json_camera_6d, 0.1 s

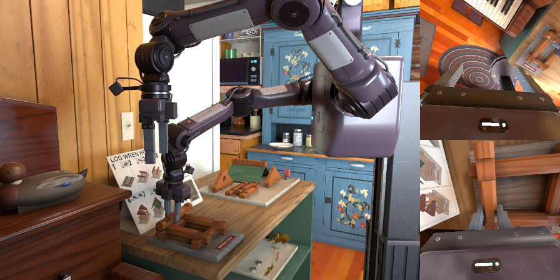R -128 259 1146, -6 96 27, 87 18 -46, 26. L -118 29 760, 1 99 15, 9 -15 99, 110. Base. Camera 499, -1 -99 -14
{"right": {"position": [-0.128, 0.259, 1.146], "rotation": [0.494, -0.209, 0.844, 0.868, 0.181, -0.463], "gripper": 0.026}, "left": {"position": [-0.118, 0.029, 0.760], "rotation": [-0.996, -0.006, 0.090, 0.090, -0.146, 0.985], "gripper": 0.110}, "base": [0.000, 0.000, 0.000]}

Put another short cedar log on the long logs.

{"right": {"position": [-0.128, 0.263, 1.148], "rotation": [0.493, -0.196, 0.848, 0.869, 0.157, -0.469], "gripper": 0.000}, "left": {"position": [-0.118, 0.029, 0.760], "rotation": [-0.996, -0.005, 0.090, 0.090, -0.144, 0.985], "gripper": 0.110}, "base": [0.000, 0.000, 0.000]}
